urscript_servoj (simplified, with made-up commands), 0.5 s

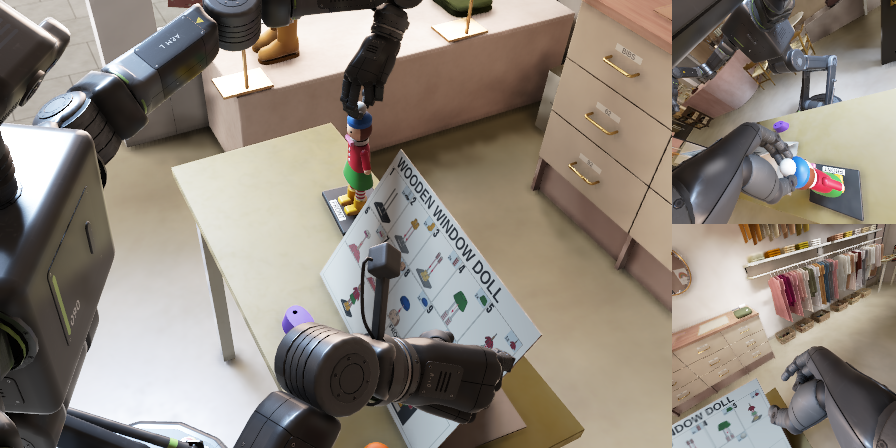R joints 86 50 -59 111 -121 65 -81, 571 -129 376, 28 70 -65, 93 -37 0, 24, tips 15 20 124, 15 74 125, 6 43 74, -10 40 66, -21 39 60. L joints 117 52 -124 41 138 -115 -131, 458 489 268, 0 0 -100, 53 85 0, 20, tips 15 -29 124, 24 -64 125, 6 -63 124, -10 -43 56, -22 -42 51. Torso joints 245. Base. Camera 424 -565 982, -1 72 -70, 100 2 1
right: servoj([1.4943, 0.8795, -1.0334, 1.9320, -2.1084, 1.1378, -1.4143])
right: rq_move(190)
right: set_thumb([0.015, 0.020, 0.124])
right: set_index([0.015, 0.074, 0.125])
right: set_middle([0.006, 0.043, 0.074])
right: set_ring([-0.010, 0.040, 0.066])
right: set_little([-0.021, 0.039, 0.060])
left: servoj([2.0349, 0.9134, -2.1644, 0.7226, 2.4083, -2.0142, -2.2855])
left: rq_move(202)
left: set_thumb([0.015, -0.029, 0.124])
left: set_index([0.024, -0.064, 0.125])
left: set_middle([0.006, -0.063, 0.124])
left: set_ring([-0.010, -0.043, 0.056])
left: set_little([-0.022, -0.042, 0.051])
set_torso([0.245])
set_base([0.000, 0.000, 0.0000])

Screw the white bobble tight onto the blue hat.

right: servoj([1.4947, 0.8801, -1.0329, 1.9346, -2.1087, 1.1390, -1.4128])
right: set_thumb([0.015, 0.019, 0.124])
right: set_middle([0.006, 0.044, 0.074])
right: set_little([-0.021, 0.040, 0.060])
left: servoj([2.1083, 1.0884, -2.1229, 0.9236, 2.4463, -1.7622, -1.8246])
left: rq_move(180)
left: set_thumb([0.015, -0.024, 0.124])
left: set_index([0.023, -0.069, 0.125])
left: set_middle([0.007, -0.069, 0.125])
left: set_ring([-0.011, -0.043, 0.057])
left: set_little([-0.021, -0.041, 0.052])
